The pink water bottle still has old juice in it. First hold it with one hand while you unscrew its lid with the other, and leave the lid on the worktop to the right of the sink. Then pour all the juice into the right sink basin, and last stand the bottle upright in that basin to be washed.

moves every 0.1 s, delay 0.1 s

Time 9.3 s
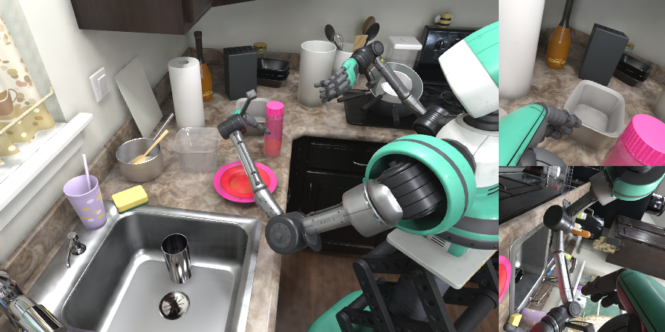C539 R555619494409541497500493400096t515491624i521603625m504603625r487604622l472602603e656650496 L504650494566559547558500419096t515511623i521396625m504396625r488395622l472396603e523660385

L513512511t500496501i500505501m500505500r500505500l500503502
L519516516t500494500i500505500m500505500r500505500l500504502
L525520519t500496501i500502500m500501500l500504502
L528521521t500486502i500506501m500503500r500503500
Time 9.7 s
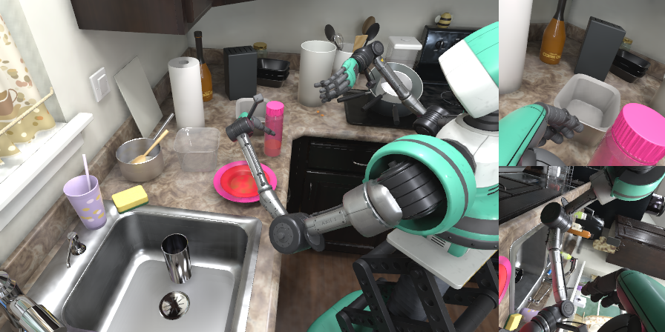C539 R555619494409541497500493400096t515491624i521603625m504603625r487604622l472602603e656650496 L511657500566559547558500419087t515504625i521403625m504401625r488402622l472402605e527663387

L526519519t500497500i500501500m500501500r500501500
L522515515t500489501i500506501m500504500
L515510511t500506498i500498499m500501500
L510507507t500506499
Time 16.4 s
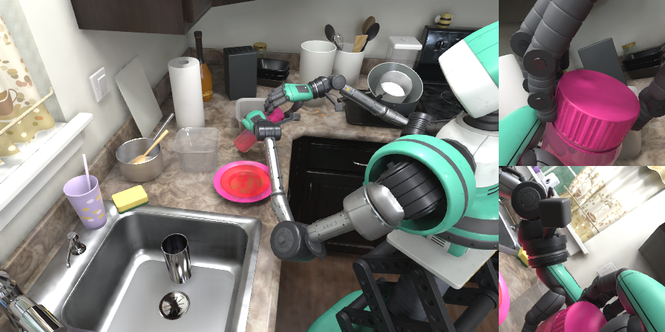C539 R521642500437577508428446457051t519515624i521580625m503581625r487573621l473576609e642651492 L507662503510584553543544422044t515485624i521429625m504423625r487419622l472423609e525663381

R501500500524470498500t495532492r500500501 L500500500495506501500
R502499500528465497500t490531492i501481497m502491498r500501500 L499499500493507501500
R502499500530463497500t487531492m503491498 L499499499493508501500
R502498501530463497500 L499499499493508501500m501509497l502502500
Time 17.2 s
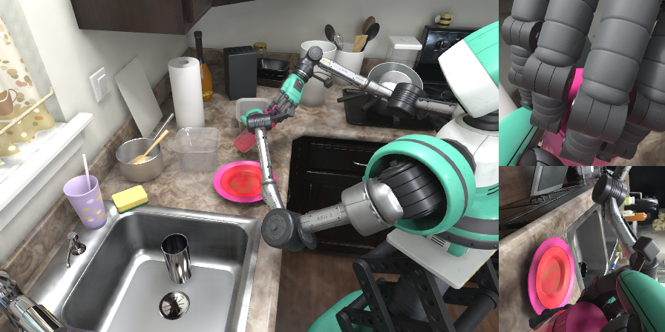C539 R522643501437577508506515401051t514515624i521580625m504582626r487575621l473576609e619621491 L507662503517591537526532409044t516485624i521429625m505423625r487419622l473423609e519656386

R500497500530464497500t500531492i499482497m501487497e478458484 L500500499494507501500
R500497500530464497500e483460485 L501501499494507501500
R501496501530464497500e487464487 L500500500494507502500
R501498501529465496500e494471489 L500501500494507502500
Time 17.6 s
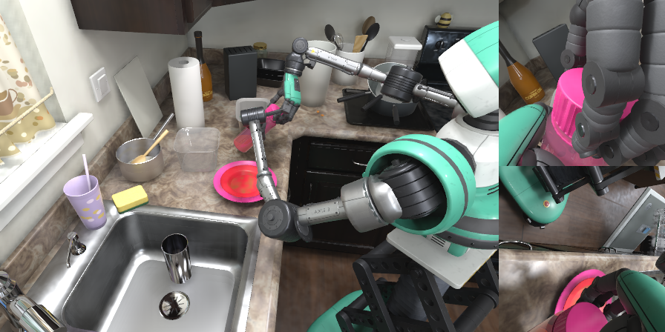C539 R522642502436577508554551433051t514515624i521580625m505582626r487575621l473576609e612605485 L508662502519594527516524404044t516485624i521429625m505423625r487419622l473423609e518652390

R501497501529465496500 L500500500494507502500
R500498501529464497500 L499501500494507501500t495471494m500509498
R500498500529464497500 L499500500494507501500
R501498500530464496500 L499500500494507502500
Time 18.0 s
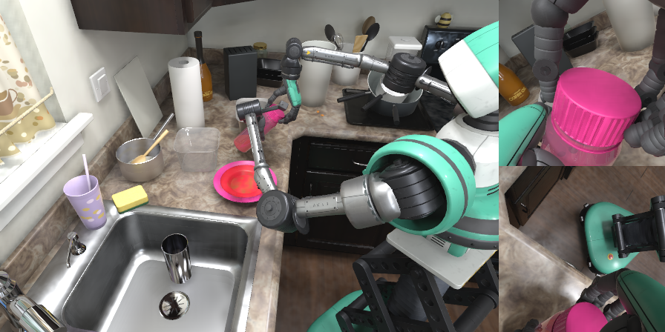C539 R521641502436577507576564494051t514515624i521580625m505582626r487575621l473576609e613598485 L508662502521596517505516401044t516485624i521429625m505423625r487419622l473423609e517648394

R501498499530464496500 L499500499494507502500
R501499499529464497500t501531492i499483497m500488497 L499500499494507502500
R502499499529464497500 L498500499495506501500
R502499499530464496500 L499500499495506501500
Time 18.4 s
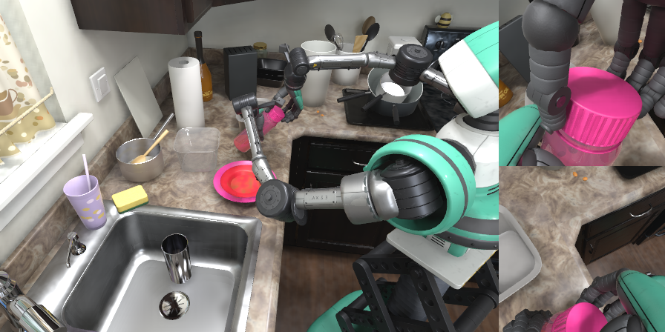C539 R520641502436577507568552552051t514514624i521580625m504582626r487575621l473576609e617595488 L508662501520598507496508400044t516485624i521429625m505423625r488419622l473423609e517645398

R502499499530465496500 L498500499494507502500
R502499499529465497500 L498500499494507502500
R503499499528465497500t502532492 L498500499494506501500
R503499498526467497500 L499499499495506500500
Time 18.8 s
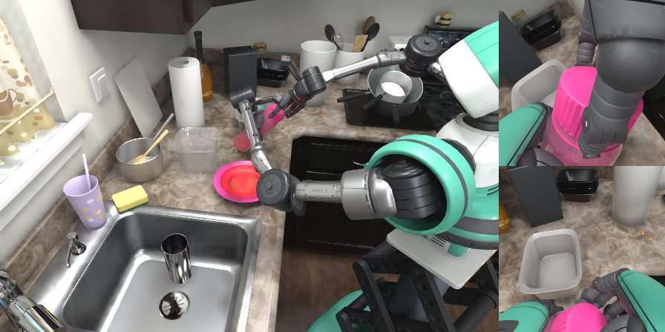C539 R520640501437577508525511596051t514514624i521579625m504581625r487574621l473576609e627588493 L508663501519598496485499401044t515485624i521429625m504423625r487419622l473422609e517640405

R503499498521473498500 L500497500497505501500
R503499498514482499500 L499498499498504501500
R503498498508490500500
R504497499503495500500 L499498499500501500500
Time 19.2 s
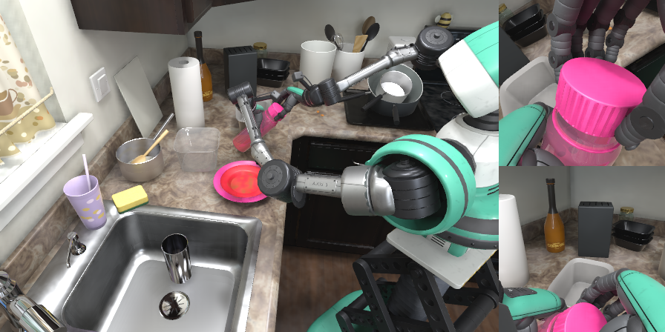C539 R521640501437577508493484598051t516514624i521579625m504581625r487573621l473576609e632585495 L508663501518598489479493402044t515485624i521429625m504423625r487419622l472422609e518638407

R504497499
hold
R501500499
hold
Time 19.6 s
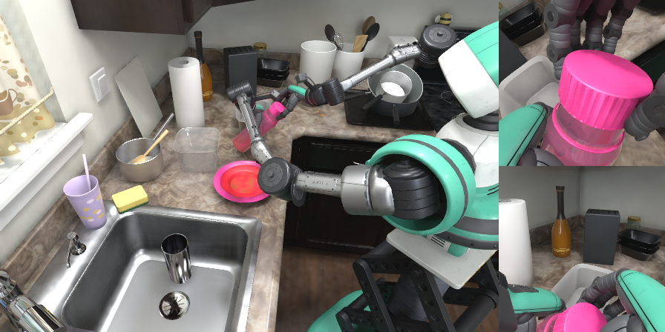C539 R522638501437577508489481597051t516514624i521579625m504581625r487573621l473576609e634584496 L508663500518598488478492403043t515485624i521429625m504423625r487419622l472422609e518637408

hold
R504496499
R509491498
R514484498
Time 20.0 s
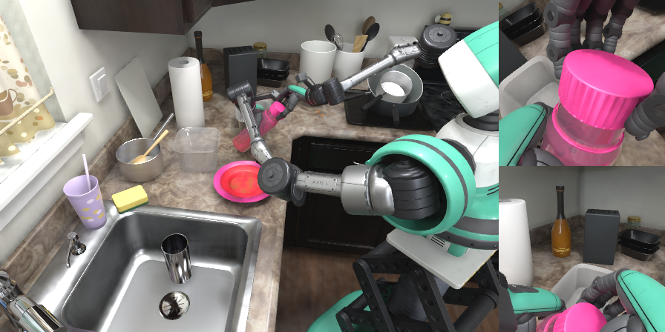C539 R523637500437577508489481597051t516514624i521579625m504581625r487573621l473576609e635583496 L508663500518598488478492403044t515485624i521429625m504423625r487419622l472422609e518637408

R518479496 L500498499
R521477497501498497500 L499496495503498498500
R519480498502495492500 L497492489505495496500
R504499499503491485500 L492487477507490492500
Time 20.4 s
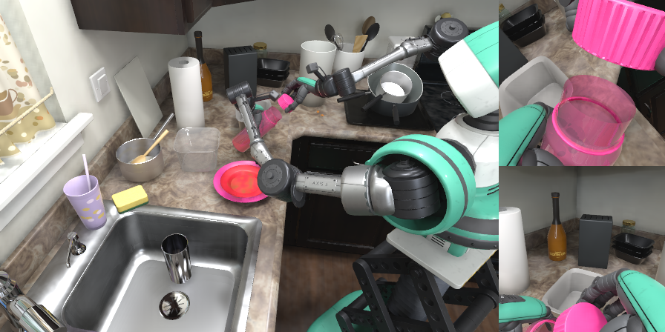C539 R531629500439579508487480597051t515514624i521579625m504581625r487573621l473576609e644578497 L507662499520598491480496402044t514485624i521429625m504423625r487419622l472422609e517639404

R488520501504488479500 L488483467510486489500
R480529502504489480500 L484482459511482487500
R481527501503491484500 L483482456511480485500
R485524501502492487500 L483482455511480484500
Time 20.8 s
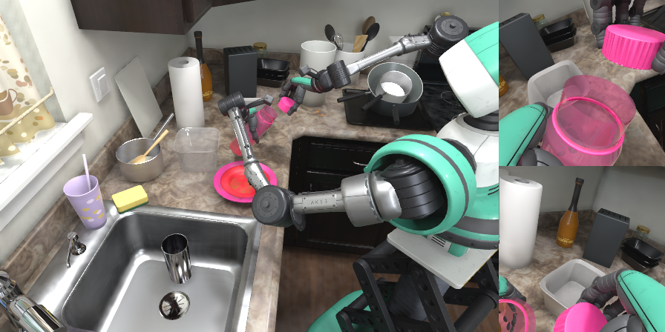C539 R527637500462592504467482593051t515514624i521579625m504581625r487573621l473576609e634580494 L502655485535593511503511401044t514485624i521429625m504423625r487419622l472422609e513648382

R488523502502493489500t499533492r501497500 L484483455510480483500t498471494i499513497r501506499
R486527503501492488500 L484486454509480483500
R482534503500491486500 L483489454508480482500
R479541503500490485500 L481492455506480481500
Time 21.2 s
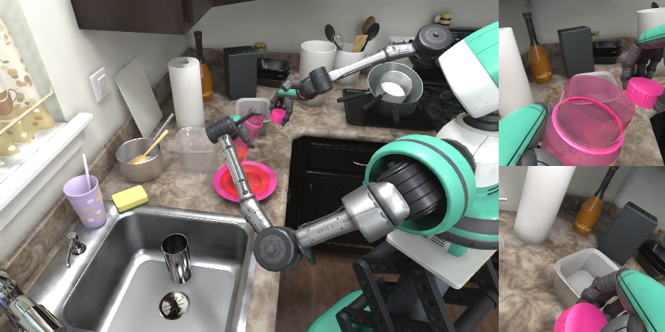C539 R522649502480598502453489588051t514514624i521579625m504581625r487574621l473576609e624587491 L496648467548579537536521409044t514485624i521429625m504423625r488419622l472422609e517653358

R480545502500490487500 L481495456505480480500
R484548501500492490500e477544491 L482497456505481480500
R489548501500495493500t502532492e485552494 L483498456504482480500
R495544501e493548497 L483500457502482479500
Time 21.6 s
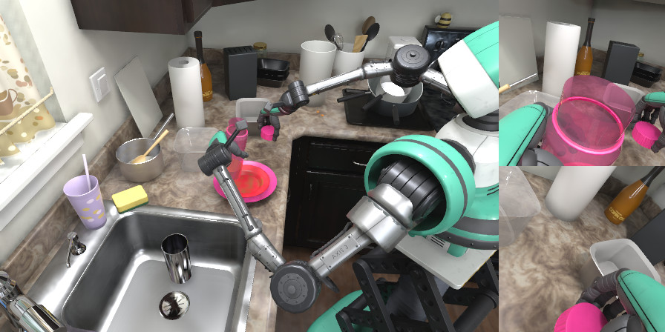C539 R514669502499600500441500581051t514514624i521579625m504581625r487574621l473576609e613605487 L488645449555561558565513425043t514485624i521429625m504423625r488419621l472422609e526657342

R499537501501499500500e499537499 L482502457502483478500t499471494
R501528500e501527500 L482506455501483477500
R500519500e501520499 L481508453501483477500
R500513500e501515499 L480511450501483478500
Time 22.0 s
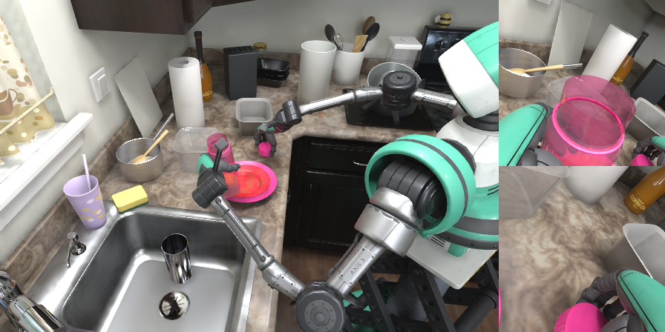C539 R514683503500600500440500580051t514514624i521579625m504581625r487574621l473576609e613618486 L480646431554542573583490445043t514485624i521429625m504423625r488419621l472422609e537661333

R501510499e501511499 L479516446502483479500
Re501506500 L479519445502484478500
R501505500 L479522446502485476500
L480524450502488476500t500471494
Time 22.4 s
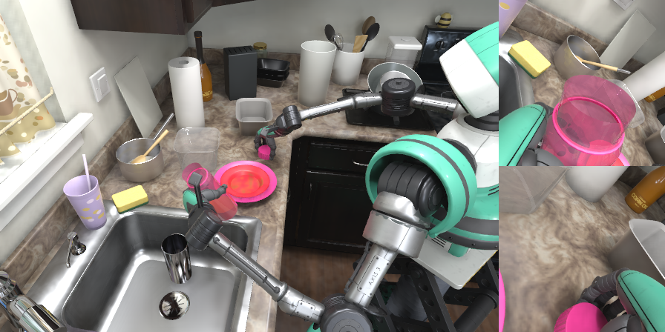C539 R514685503499600501440499580051t514514624i521579625m504581625r487574621l473576609e613620486 L471651409545524586587464465043t514485624i521429625m504423625r488419621l472422609e546663328

L482523456503491479500
Rt503532493 L487518469503495484500
L492512481502498490500
L496506492501499495500
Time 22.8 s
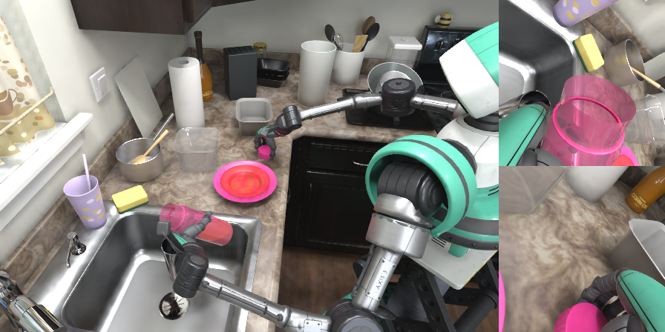C539 R514685503499600501440499580051t514514624i521579625m504581625r487574621l473576609e613620486 L465658393539508592578443472043t515485624i521429625m504423625r488419621l472422609e547663327

hold
hold
hold
hold
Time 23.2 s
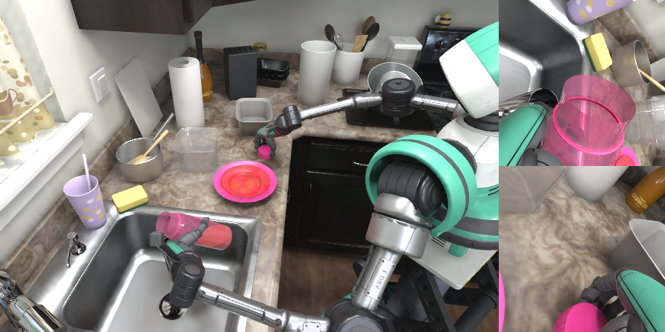C539 R514685503499600501440499580051t515514624i521579625m504581625r487574621l473576609e613620486 L464659392539507592576441472043t515485624i521429625m504423625r488419621l472422609e547663327

Lt501471494m500509497
L499500501
hold
hold
